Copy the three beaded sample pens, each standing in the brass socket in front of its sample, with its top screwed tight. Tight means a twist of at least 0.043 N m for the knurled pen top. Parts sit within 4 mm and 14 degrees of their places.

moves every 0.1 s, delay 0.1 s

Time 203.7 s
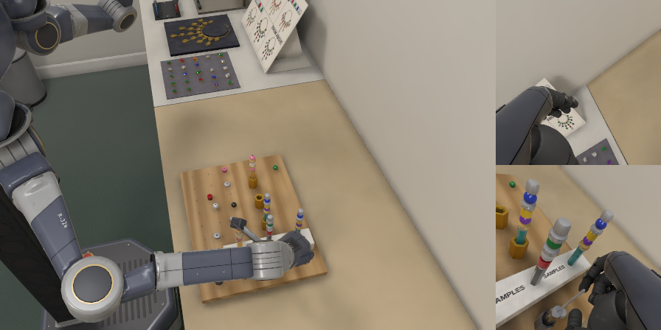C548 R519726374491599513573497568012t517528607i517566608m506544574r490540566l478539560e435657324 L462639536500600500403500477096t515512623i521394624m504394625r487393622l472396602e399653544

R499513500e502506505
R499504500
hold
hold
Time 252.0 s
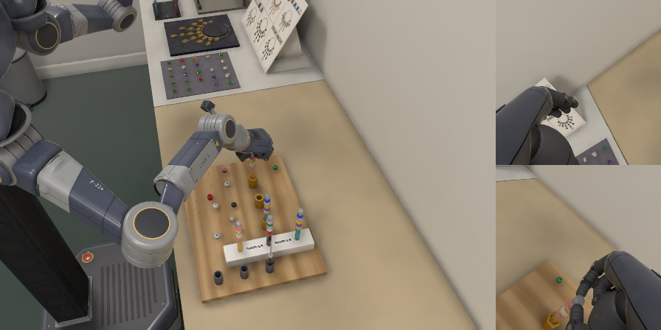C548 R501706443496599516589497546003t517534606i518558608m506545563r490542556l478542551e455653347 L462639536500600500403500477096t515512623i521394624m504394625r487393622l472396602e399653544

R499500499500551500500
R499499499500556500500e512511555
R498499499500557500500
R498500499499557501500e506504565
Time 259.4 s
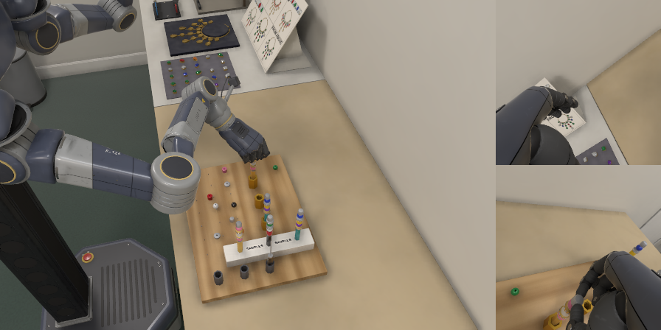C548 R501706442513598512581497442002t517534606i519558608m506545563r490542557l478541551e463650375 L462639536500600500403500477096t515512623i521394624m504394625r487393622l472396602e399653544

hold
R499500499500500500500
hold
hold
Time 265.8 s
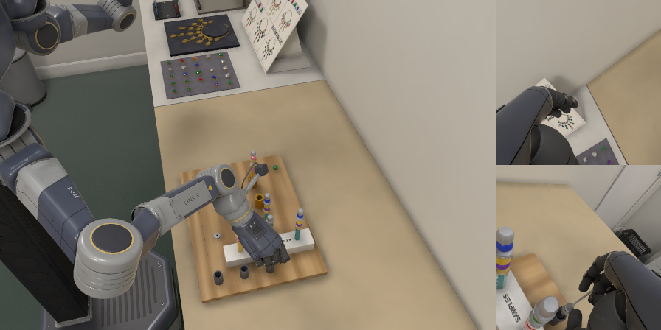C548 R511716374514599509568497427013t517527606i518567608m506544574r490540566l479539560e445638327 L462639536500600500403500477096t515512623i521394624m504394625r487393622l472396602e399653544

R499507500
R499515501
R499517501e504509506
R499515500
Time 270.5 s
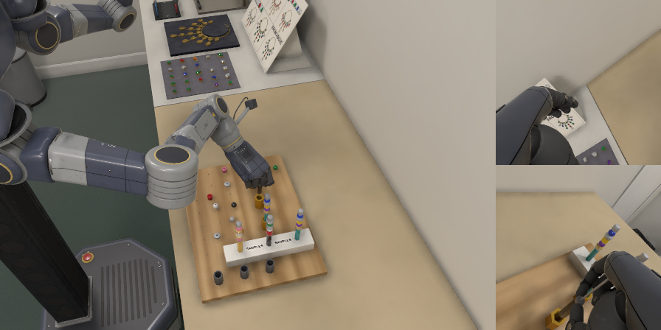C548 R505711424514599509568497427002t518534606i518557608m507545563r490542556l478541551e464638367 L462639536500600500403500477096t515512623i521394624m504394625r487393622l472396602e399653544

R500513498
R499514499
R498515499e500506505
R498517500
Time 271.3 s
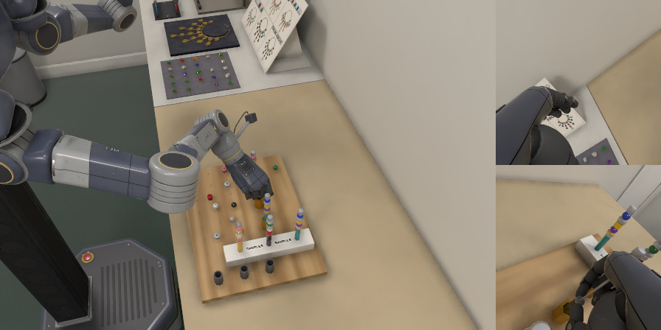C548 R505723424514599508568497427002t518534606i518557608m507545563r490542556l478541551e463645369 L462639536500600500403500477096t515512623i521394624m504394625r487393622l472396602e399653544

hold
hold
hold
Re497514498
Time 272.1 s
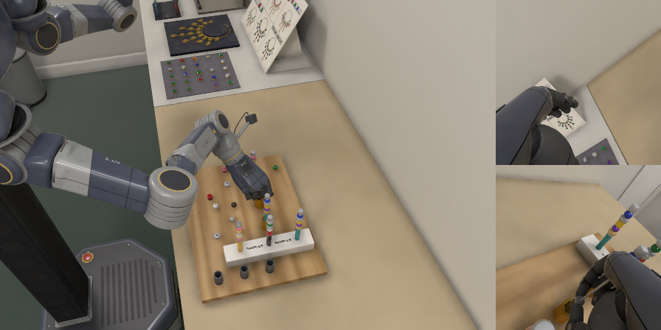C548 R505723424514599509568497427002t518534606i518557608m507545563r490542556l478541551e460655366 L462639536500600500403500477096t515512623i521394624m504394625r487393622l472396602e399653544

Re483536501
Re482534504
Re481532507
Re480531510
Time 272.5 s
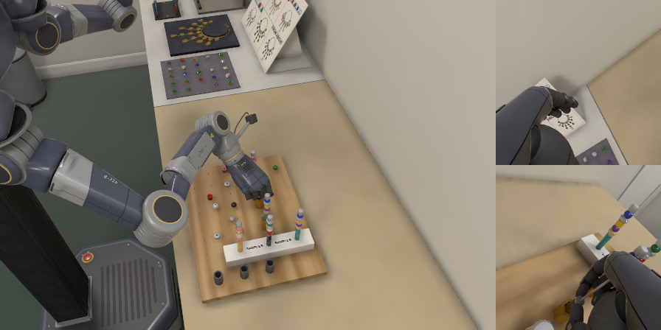C548 R505723424513599509568497427002t518534606i518557608m507545563r490542556l478541551e453670366 L462639536500600500403500477096t515512623i521394624m504394625r487393622l472396602e399653544

Re479529512
Re481524513
hold
hold
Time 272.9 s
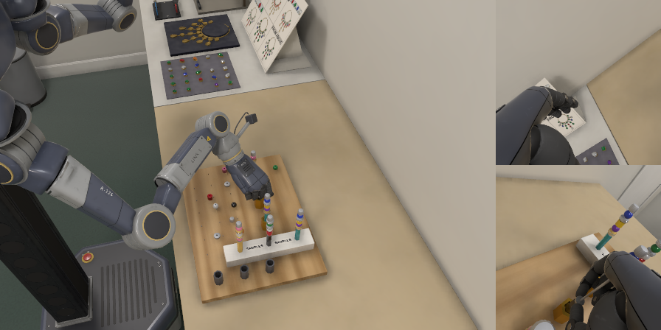C548 R505723424513599509568497427002t518534606i518557608m507545563r490542556l478541551e444683370 L462639536500600500403500477096t515512623i521394624m504394625r487393622l472396602e399653544

Rt500504498r500501499
Rt500502499i501497498
Rt500499500i500501500r500499500
Rt500498500i500502500r500499500
Rt500496500i499503500
Rt500495502i499504500
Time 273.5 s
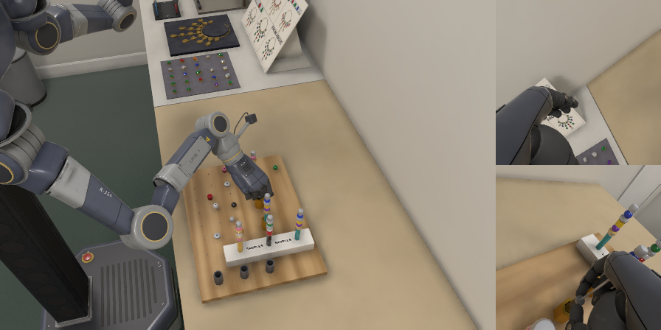C548 R505723424514599508568497427004t518533606i518559608m507545563r490542556l478541551e443684370 L462639536500600500403500477096t515512623i521394624m504394625r487393622l472396602e399653544

Rt500495500i499508499m500499504r500499502l500499501
Rt500498500i499506500m500498507r500499506l500498505
Rm500498508r500499505
Rm500500506l500499503
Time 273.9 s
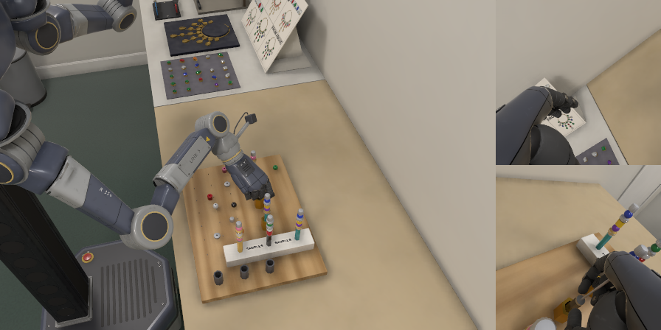C548 R505724424514599508568497427012t518528607i517565608m507544567r490541558l478540553e443684370 L462639536500600500403500477096t515512623i521394624m504394625r487393622l472396602e399653544

R499499499m500501504r500500502l500500502
R499495499r500500502
R499489499m499500502l501500502
R499477499r500500502
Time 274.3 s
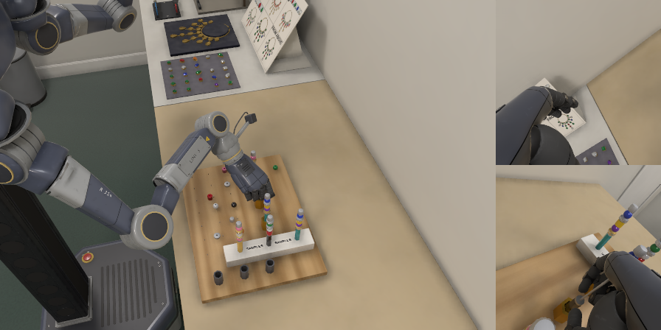C548 R505722424514599508568497427012t518528606i517566608m507544573r490540563l478539557e444683370 L462639536500600500403500477096t515512623i521394624m504394625r487393622l472396602e399653544

R499465499r500500502l501500502
R499458500500499500500r500500502
R498456500499497500500r500500502
R493466500499491501500
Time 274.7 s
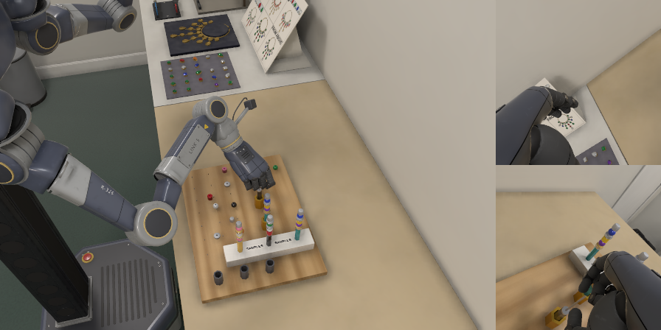C548 R505709424514599509569497427012t518528606i517566608m506543574r490540565l479539559e447680371 L462639536500600500403500477096t515512623i521394624m504394625r487393622l472396602e399653544

R488480501499482501500
R481497502499470501500e491504473
R475511503498460501500e481510462
R471519504497455501500e473513459
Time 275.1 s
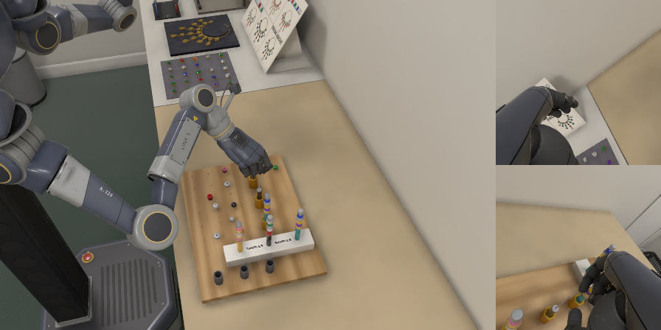C548 R500700426510599510586496450012t518528606i517566608m506543574r490540566l479539559e447678364 L462639536500600500403500477096t515512623i521394624m504394625r487393622l472396602e399653544

R469522505497452501500e469511460
R468523506497450501500e470506461
R468524507497450500500e475498463
R469525507498451499500e483490467
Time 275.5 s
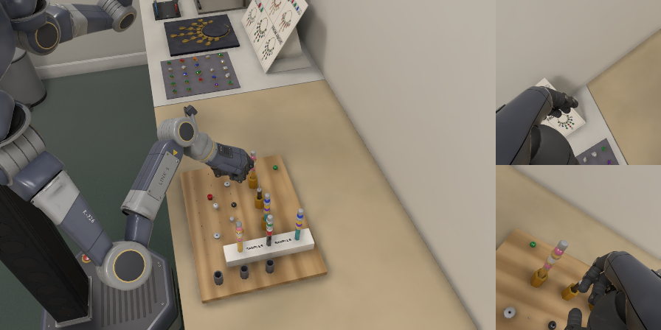C548 R486709428501600509598497521012t518528606i517566608m506543574r490540566l479539559e435683346 L462639536500600500403500477096t515512623i521394624m504394625r487393622l472396602e399653544

R470526506498452499500e492483472
R475530504499460499500e498484481
R481534503500470499500e501489489
R489530502500483499500
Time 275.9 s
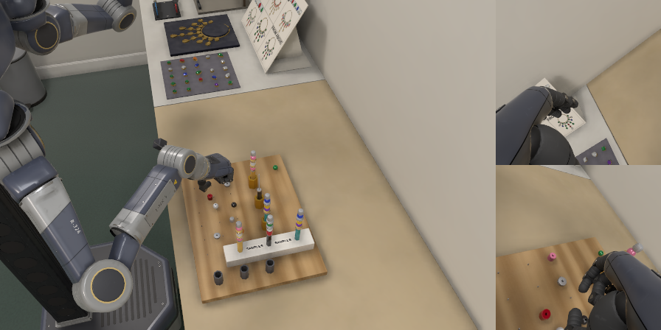C548 R472723431499600505557497582012t518528606i517566608m506543574r490540566l479539559e430676333 L462639536500600500403500477096t515512623i521394624m504394625r487393622l472396602e399653544

R496522500500494500500
R499512499
hold
hold
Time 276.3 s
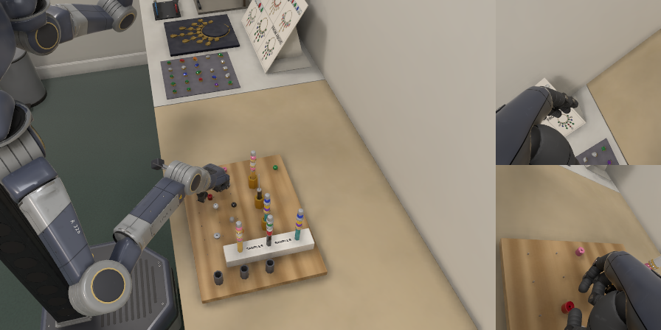C548 R471731431499600504548497588012t518528606i517566608m506543574r490540566l479539559e430677333 L462639536500600500403500477096t515512623i521394624m504394625r487393622l472396602e399653544

R499504498
R500508498
R500513499
R499516499
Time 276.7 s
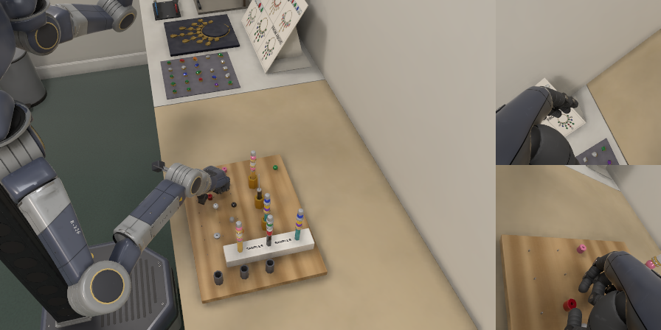C548 R471733431498600504548497588012t518528606i517566608m506543574r490540566l479539559e429678333 L462639536500600500403500477096t515512623i521394624m504394625r487393622l472396602e399653544

R499513499
R500509499
hold
R499501500
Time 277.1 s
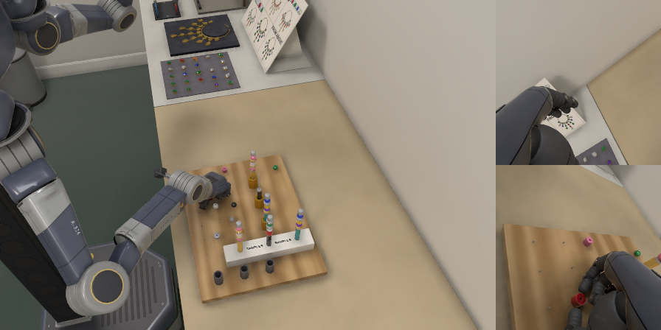C548 R471739431498600504548497588011t518528606i517566608m506543574r490540566l479539559e428679334 L462639536500600500403500477096t515512623i521394624m504394625r487393622l472396602e399653544

hold
Ri500499499
Rt500504500i501495499
Rt500505500i501495500
hold
Ri500495500
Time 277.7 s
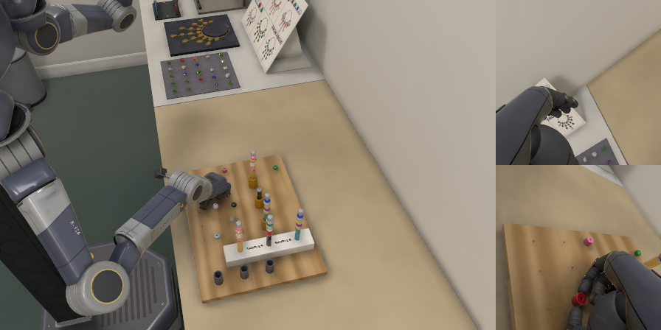C548 R471739431498600504548497588008t517530606i518563607m506543574r490540566l479539559e428680334 L462639536500600500403500477096t515512623i521394624m504394625r487393622l472396602e399653544

R499500499i500495500
R499497499t500501500i500495500
R499492499t500499499i500499499
R500483500t500502498i500498497m500500497r500500497l500500498
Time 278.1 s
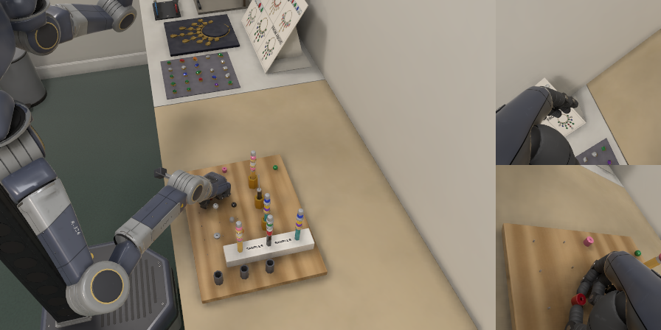C548 R471739431498600504548497588004t517532606i518559608m506543574r490540566l479539559e428679334 L462639536500600500403500477096t515512623i521394624m504394625r487393622l472396602e399653544

R502474499i501498498
R508464498t501504499i501496499m501500497l500500497e515482496
R516457496m501500497r500500497e521476496
R527456494m500500497l501501498e523474499
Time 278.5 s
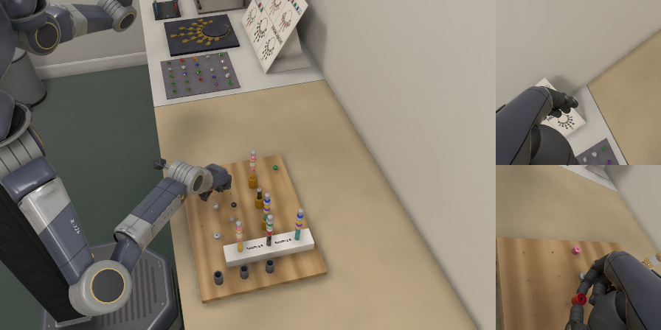C548 R473728430499600504548497588003t518533605i519559607m506543571r490540563l479539557e431675333 L462639536500600500403500477096t515512623i521394624m504394625r487393622l472396602e399653544

R536459493t500503499m500500497r500500497l501501498e523474502
R543464491i500496498m500500497r500500497l500501498e523475505
R546469490e521478508
R542474491m500501498r499501498l500500498
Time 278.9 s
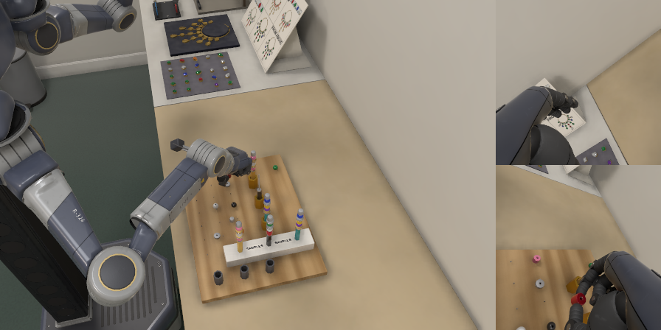C548 R488710427498600504548497588002t518534606i519559608m506543567r491540560l479540554e441663333 L462639536500600500403500477096t515512623i521394624m504394625r487393622l472396602e399653544

R534479493
R523486494
R513491496
R506496498m500500499r500501499l500501499
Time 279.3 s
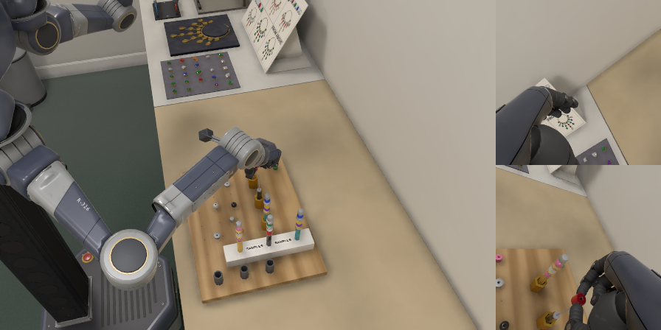C548 R504700425498600504548497588003t518534606i518559608m507544566r490541558l479540553e447657337 L462639536500600500403500477096t515512623i521394624m504394625r487393622l472396602e399653544

R501499499
hold
hold
hold
R499506500
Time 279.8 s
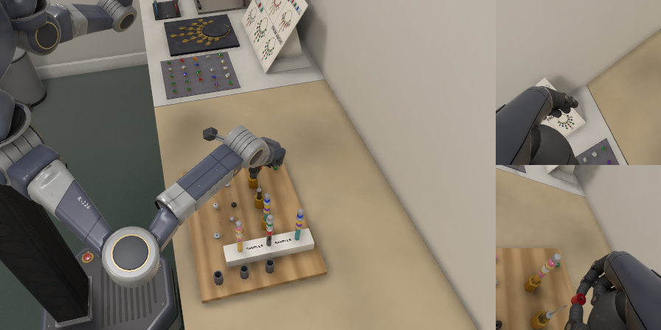C548 R506699424498600504548497588003t518534606i518559608m507544565r490542557l478541552e448657338 L462639536500600500403500477096t515512623i521394624m504394625r487393622l472396602e399653544

R499512500
R499513500
R499511499
R499509499e500501501
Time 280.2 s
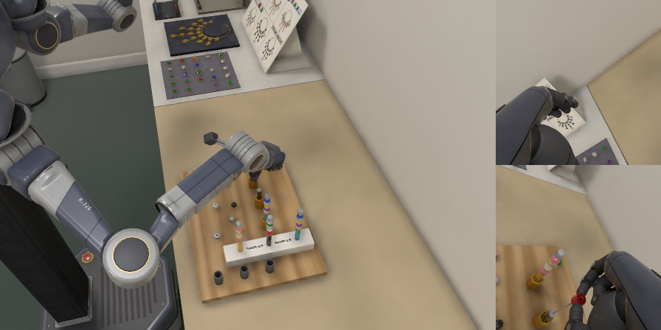C548 R506704424498600504548497588003t518534606i518559608m507544565r490542557l478541552e447659338 L462639536500600500403500477096t515512623i521394624m504394625r487393622l472396602e399653544

R499509499
R499514499
R499521499
R500525500
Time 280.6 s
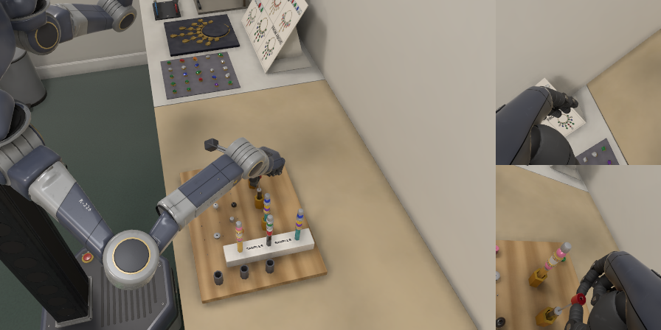C548 R506709424498600504548497588003t518534606i518559608m507544565r490542557l478541552e446661338 L462639536500600500403500477096t515512623i521394624m504394625r487393622l472396602e399653544

R499525500
R499519500
R499512499
R499505499
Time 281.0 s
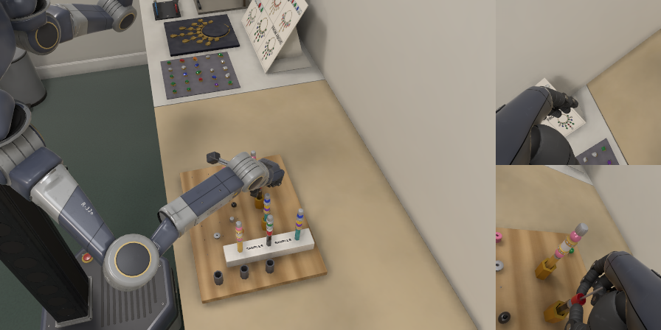C548 R506719424498600504548497588003t518534606i518559608m507544565r490542557l478541552e445667340 L462639536500600500403500477096t515512623i521394624m504394625r487393622l472396602e399653544

hold
hold
Rt499501500i500498499
Rt500499500i500499500
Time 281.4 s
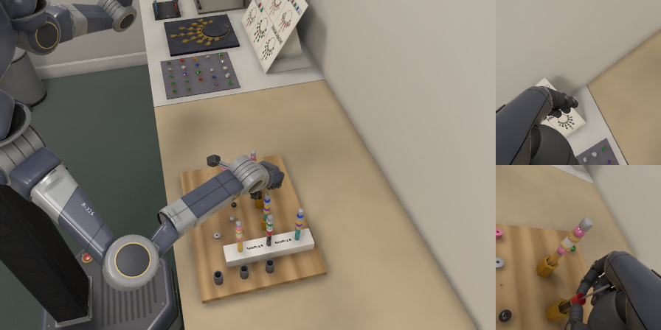C548 R506721424498600504548497588003t518534606i518559608m507544565r490542557l478541552e444667341 L462639536500600500403500477096t515512623i521394624m504394625r487393622l472396602e399653544

Rt500498500i500502500
Rt501497501i500503500
Rt500496500i499504500
Rt499495501i499506500m500500502r500500502l500499502
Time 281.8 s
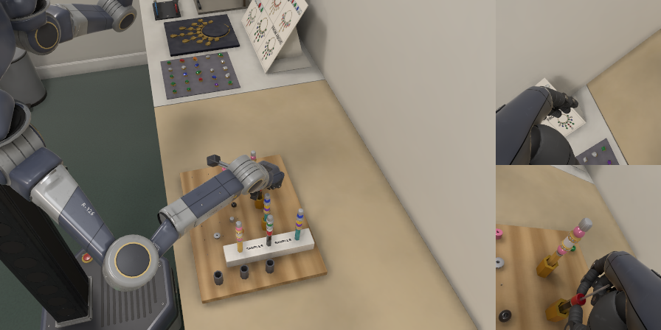C548 R506721424498600504548497588006t518532606i518561608m507544565r490542557l478541552e444667341 L462639536500600500403500477096t515512623i521394624m504394625r487393622l472396602e399653544

Rt499498500m500499506l501498503
Rm500500506r500498506l500499502
R499497500m500500506r500499505l501498503
R499492500m500500504r500500504l501498503e504493499
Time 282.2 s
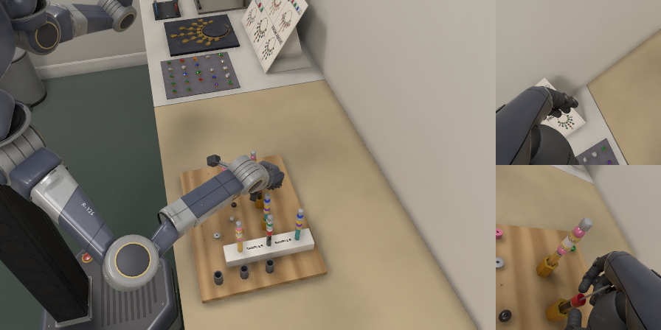C548 R506721424498600504548497588012t517528607i517566608m507543570r490541560l479540554e444667341 L462639536500600500403500477096t515512623i521394624m504394625r487393622l472396602e399653544

R499484500r500500502
R499474499m500500502r500500502l500500502
R497469499
R492469499500499500500
